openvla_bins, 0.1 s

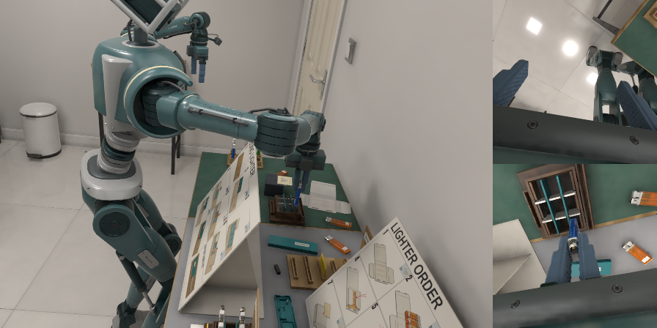R 160 68 1189, -11 88 46, 99 10 4, 10. L -196 -357 1578, -11 88 46, 36 46 -81, 110. Base. Camera 708, 11 -88 -46

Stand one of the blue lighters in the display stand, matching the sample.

128 130 129 128 128 128 17 128 128 128 128 128 128 255 128 128 128
